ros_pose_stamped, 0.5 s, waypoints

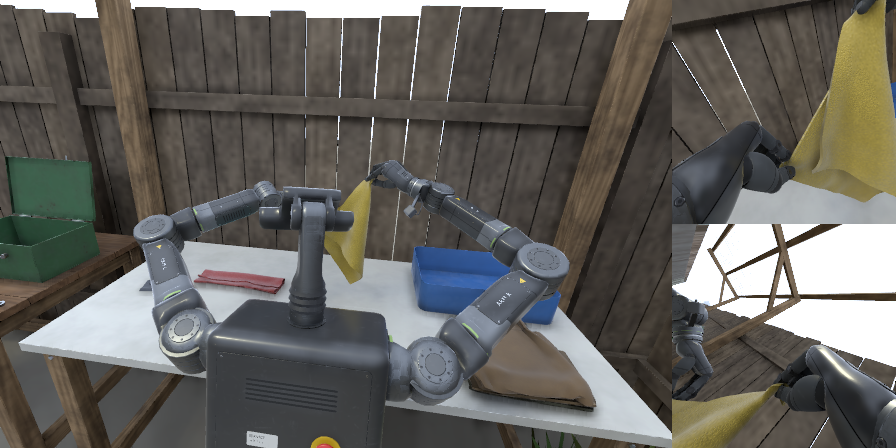R 607 -90 434, 63 69 -36, -3 48 88, 0, tips 16 44 124, 23 54 127, 2 48 124, -13 47 122, -27 49 109. L 628 93 264, 24 -44 -86, -90 22 -37, 0, tips 17 -39 124, 24 -51 126, 2 -47 126, -13 -47 121, -28 -49 109. Base. Camera -367 -99 641, 93 11 -35, 13 -99 4
right_pose: {position: {x: 0.6068, y: -0.0896, z: 0.4341}, orientation: {x: 0.156, y: 0.809, z: 0.484, w: 0.295}}
right_gripper: {position: 0.0000}
right_thumb: {thumb_x: 0.0159, thumb_y: 0.0442, thumb_z: 0.1244}
right_index: {index_x: 0.0231, index_y: 0.0543, index_z: 0.1268}
right_middle: {middle_x: 0.0025, middle_y: 0.0484, middle_z: 0.1245}
right_ring: {ring_x: -0.0127, ring_y: 0.0468, ring_z: 0.1220}
right_little: {little_x: -0.0273, little_y: 0.0491, little_z: 0.1093}
left_pose: {position: {x: 0.6279, y: 0.0933, z: 0.2644}, orientation: {x: 0.566, y: -0.782, z: 0.259, w: 0.034}}
left_gripper: {position: 0.0000}
left_thumb: {thumb_x: 0.0170, thumb_y: -0.0388, thumb_z: 0.1245}
left_index: {index_x: 0.0237, index_y: -0.0511, index_z: 0.1260}
left_middle: {middle_x: 0.0023, middle_y: -0.0466, middle_z: 0.1258}
left_ring: {ring_x: -0.0128, ring_y: -0.0472, ring_z: 0.1215}
left_little: {little_x: -0.0279, little_y: -0.0494, little_z: 0.1093}
base: {forward: 0.0000, left: 0.0000, turn_left: 0.000}

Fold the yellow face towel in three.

right_pose: {position: {x: 0.6393, y: -0.1047, z: 0.4192}, orientation: {x: 0.246, y: 0.797, z: 0.451, w: 0.318}}
right_thumb: {thumb_x: 0.0202, thumb_y: 0.0791, thumb_z: 0.1037}
right_index: {index_x: 0.0190, index_y: 0.0298, index_z: 0.1151}
right_middle: {middle_x: 0.0045, middle_y: 0.0406, middle_z: 0.1200}
right_ring: {ring_x: -0.0126, ring_y: 0.0472, ring_z: 0.1220}
right_little: {little_x: -0.0276, little_y: 0.0493, little_z: 0.1092}
left_pose: {position: {x: 0.6537, y: 0.1052, z: 0.2772}, orientation: {x: 0.553, y: -0.795, z: 0.244, w: -0.045}}
left_thumb: {thumb_x: 0.0184, thumb_y: -0.0680, thumb_z: 0.1104}
left_index: {index_x: 0.0194, index_y: -0.0334, index_z: 0.1173}
left_middle: {middle_x: 0.0046, middle_y: -0.0389, middle_z: 0.1213}
left_ring: {ring_x: -0.0127, ring_y: -0.0476, ring_z: 0.1214}
left_little: {little_x: -0.0278, little_y: -0.0494, little_z: 0.1093}
base: {forward: 0.0000, left: -0.0001, turn_left: 0.000}
